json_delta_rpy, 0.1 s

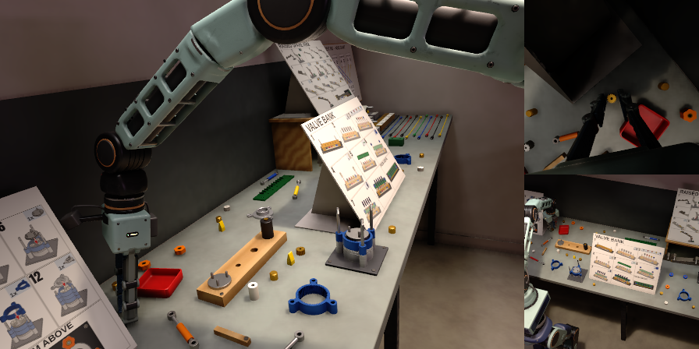R 689 174 24, 9 19 -98, 90 -44 0, 29. Base. Camera 181 474 411, 50 -80 -31, -86 -49 -12

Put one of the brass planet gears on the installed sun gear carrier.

{"arm": {"grip": 0.00}}
